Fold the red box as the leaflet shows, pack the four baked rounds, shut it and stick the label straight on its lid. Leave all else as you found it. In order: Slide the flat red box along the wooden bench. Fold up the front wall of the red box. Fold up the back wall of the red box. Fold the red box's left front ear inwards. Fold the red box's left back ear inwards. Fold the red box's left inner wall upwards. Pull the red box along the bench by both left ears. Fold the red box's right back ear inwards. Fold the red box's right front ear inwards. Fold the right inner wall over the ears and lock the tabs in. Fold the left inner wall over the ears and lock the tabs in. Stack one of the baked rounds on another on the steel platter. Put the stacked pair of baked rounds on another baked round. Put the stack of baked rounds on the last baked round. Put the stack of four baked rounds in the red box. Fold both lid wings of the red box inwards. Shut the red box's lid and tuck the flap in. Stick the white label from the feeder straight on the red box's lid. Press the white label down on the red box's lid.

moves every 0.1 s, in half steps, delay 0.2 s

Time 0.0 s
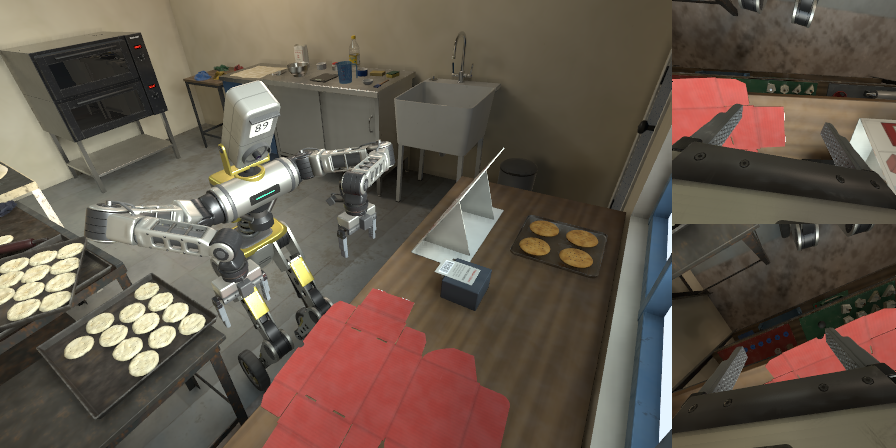C535 R428679410500600500572500569110e358611423 L503677467500600500572500569110e527635534

hold
B505500495
B518500482
B534499465
R501504496 B547498452
L499502494 B552497447
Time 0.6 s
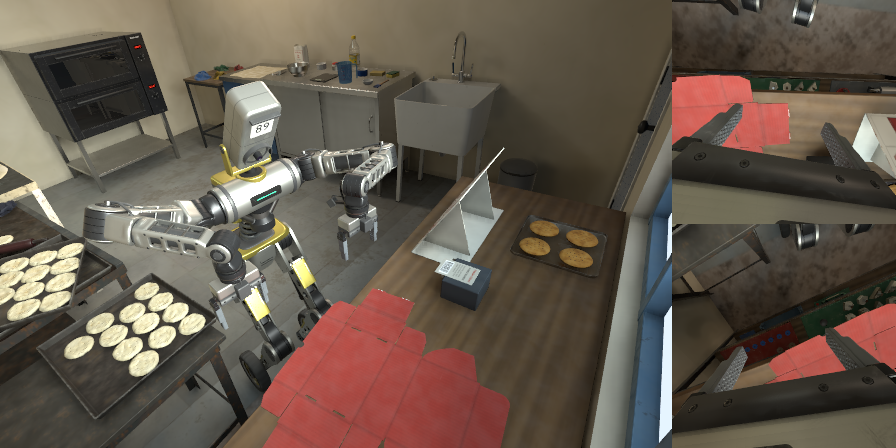C535 R426678405500600500576500565110e357611420 L504677458500600499576500565110e532635523

R498500499 B550498449
B541498458
B526499473
L500498504 B510500492
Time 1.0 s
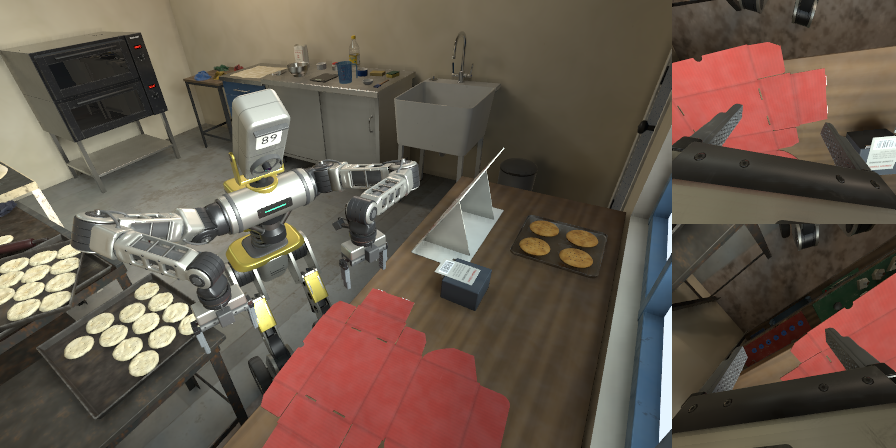C535 R421679388500600500584500554110e355611415 L505677430500600500584500554110e541635496

R500498504 B502500511
R502498504 B505500529
L503500499 B511500544
R505502496 L506502499 B516501556
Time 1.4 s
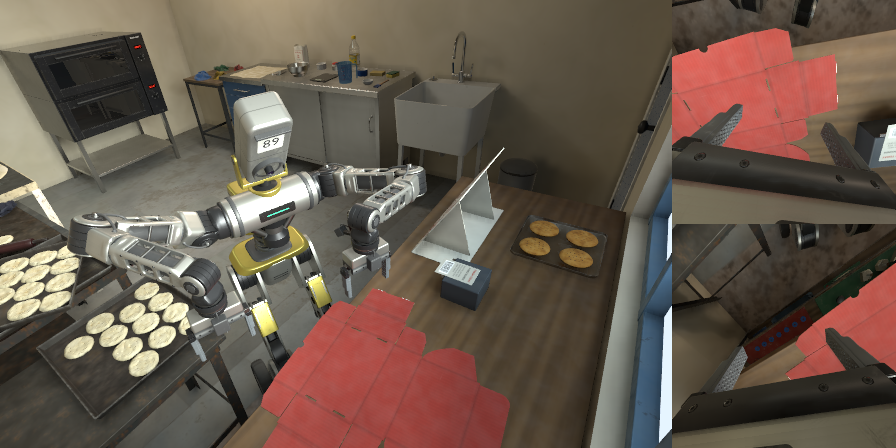C535 R423678385500600500584500554110e355611411 L507677426500600500584500554110e544635486

B518501564
B519501567
B519501566
B517501559
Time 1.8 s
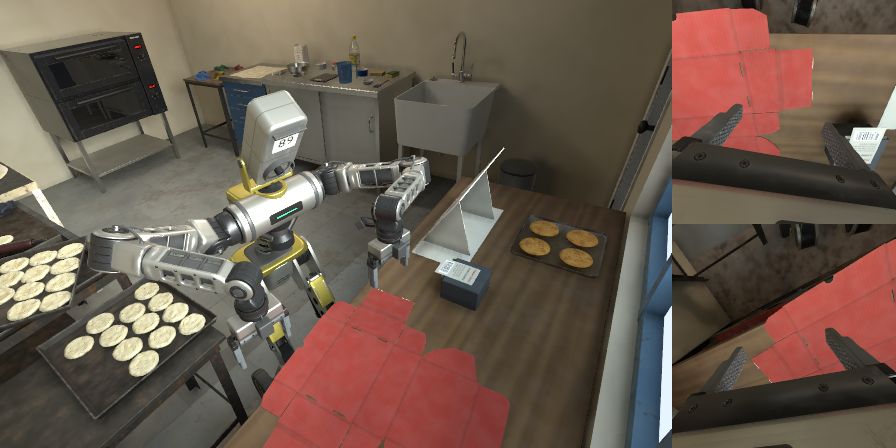C535 R449679380500600500574500567110e375611396 L524677436500600500574500568110e549635500

B514501548
R499500501 B509500534
L497500500 B504500517
R497500500
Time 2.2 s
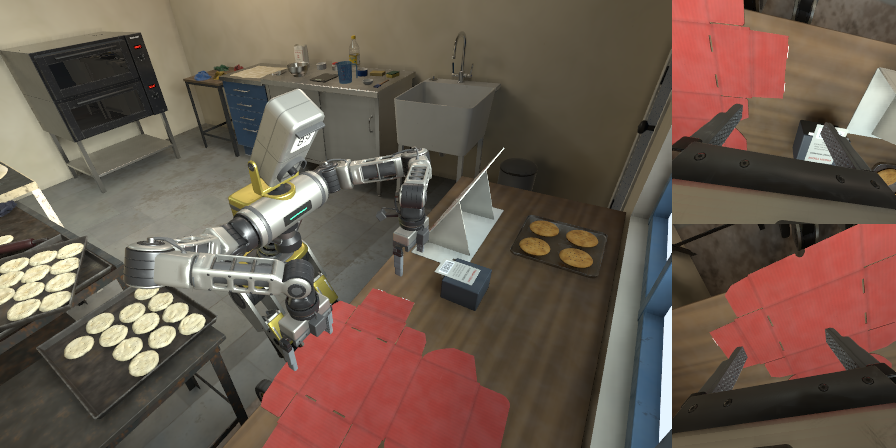C535 R475679380500600500561500579110e403611381 L540677448500600500561500579110e553635518

hold
R497500500 L499500498
hold
R500500500
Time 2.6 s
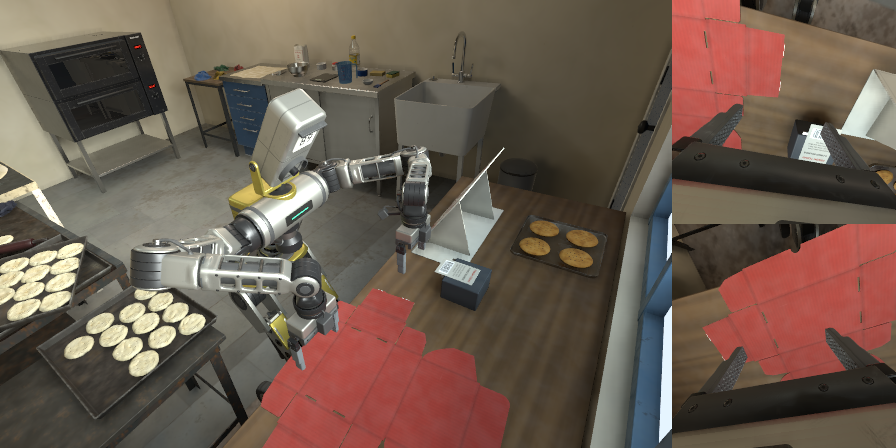C535 R475679380500600500560500580110e404611381 L540677448500600500560500580110e553635518

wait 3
E496502
E479513
E456526
E441535
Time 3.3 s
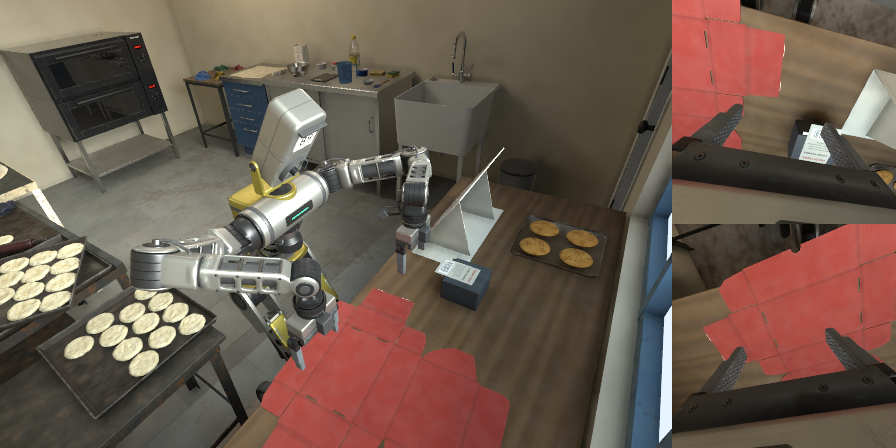C535 R475679380500600500560500580110e404611381 L540677448500600500560500580110e553635518

E447531
hold
hold
hold
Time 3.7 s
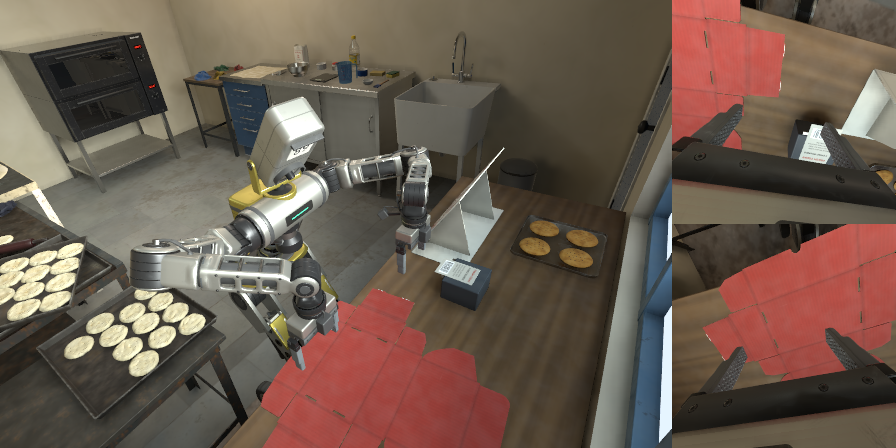C535 R475679380500600500560500580110e404611381 L540677448500600500560500580110e553635518

hold
hold
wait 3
R498498496500504500500
R493496490498508499500
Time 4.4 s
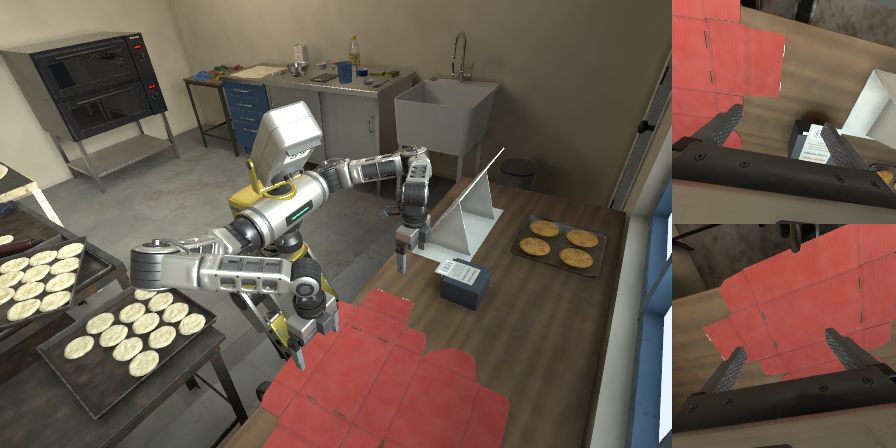C535 R475679380500600500560500580110e404611381 L540677448500600500560500580110e553635518

R489494482498514499500
R485494476498518499500
R482490471497524498500e477496508
R476490465495530496500e473494510
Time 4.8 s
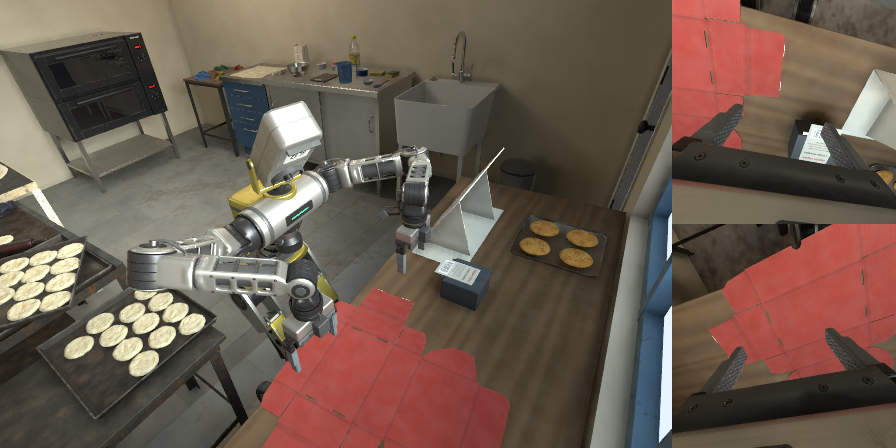C535 R473678376501600499568500574110e401612381 L540677448500600500560500580110e553635518

R470488460496536495500e467498511
R463488455498540496500e463504510
R460488453499544494500e460506510
R456488452498550493500e457508511
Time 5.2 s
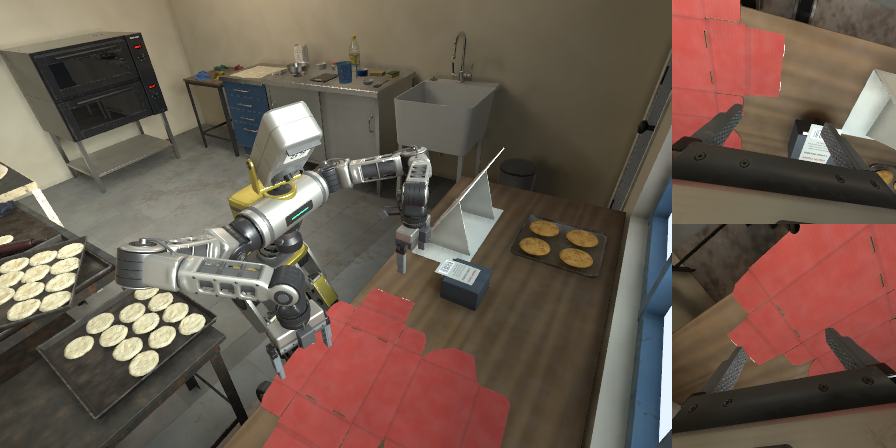C535 R468676369503600496582499557110e396611383 L540677448500600500560500580110e553635518

R450492450500554493500e454512511
R447496451503556492500e454518511
R445500454503556492500e454522511
R445504457504558491500e454526511
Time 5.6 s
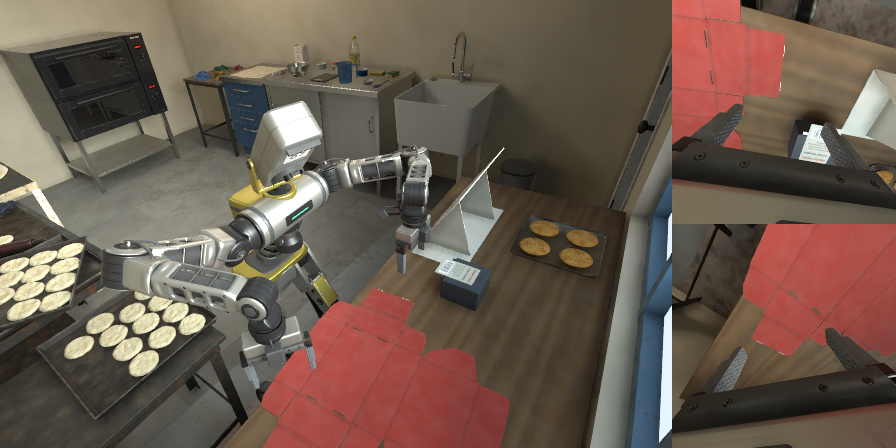C535 R456673357508600495598493517110e384615385 L540677448500600500560500580110e553635518

R444510461507562490500
R446518465510562490500
R450524470513562490500
R456532475516560492500e469546502
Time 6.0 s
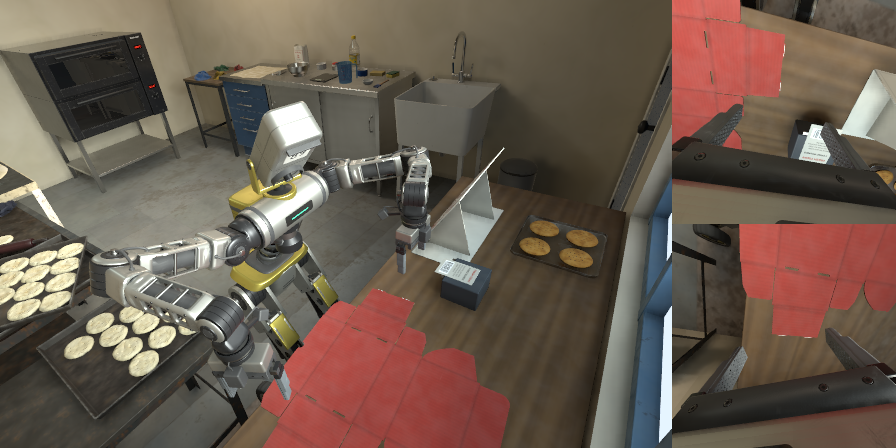C535 R444675349513599495595486472110e375622387 L540677448500600500560500580110e553635518

R464536478518560493500e474552498
R473542482518558493500e480552497
R481544488519556494500e485552496
R490548493521554496500e493552492
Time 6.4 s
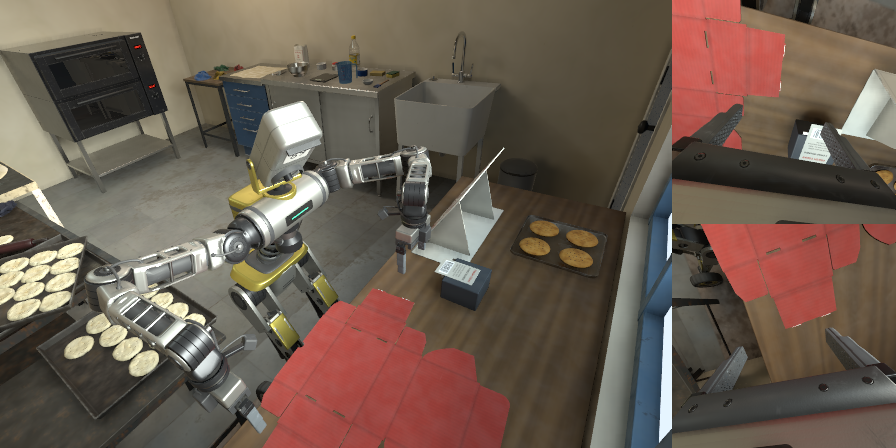C535 R437682344518598500575486436110e370629387 L540677448500600500560500580110e553635518

R501548496522550497500e501550488
R510546500523548500500e510548483
R517544500522544501500e513542482
R524542501519542504500e519536482
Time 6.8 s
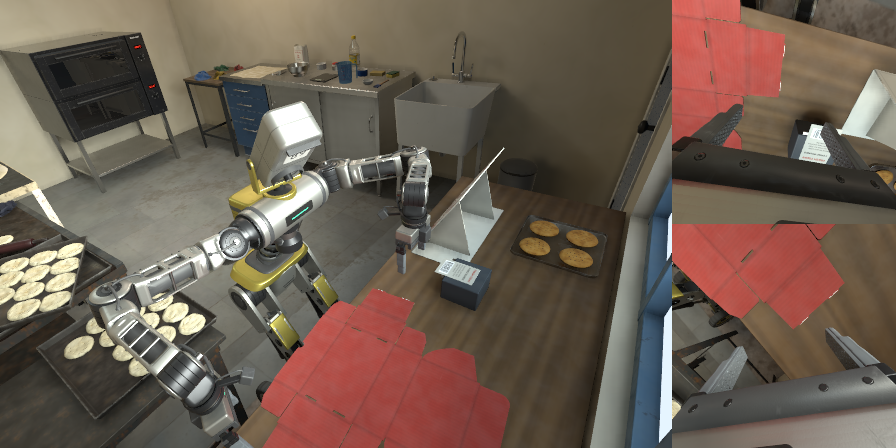C535 R436693343523597509540499409110e369643385 L540677448500600500560500580110e553635518

R530536503518538506500e526534479
R533530502517536508500e530532480
R536524502513534510500e531526478
R536520502509532512500e534512481 Le499496502
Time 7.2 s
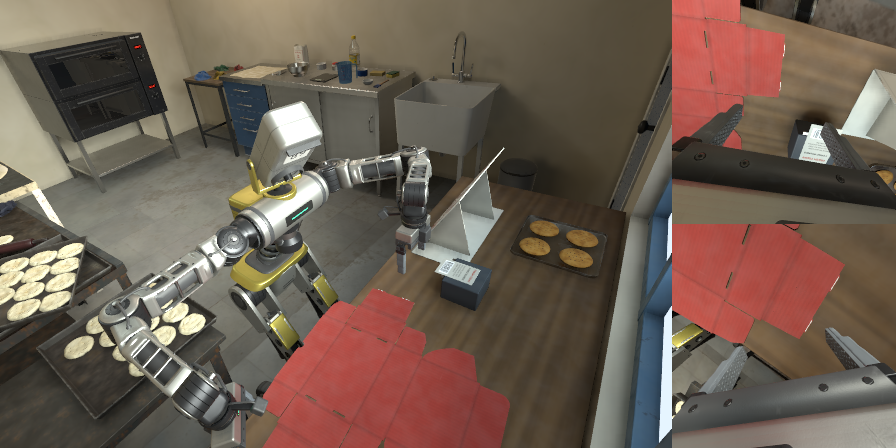C535 R441701343524596515515512402110e372649382 L540677448500600500560500580110e553635518

R536514499509530512500e534504481 Le499498502
R535508496506530512500e536502479
R532504497502528514500e536496482 Le500502500
R528500496500526513500e532494484
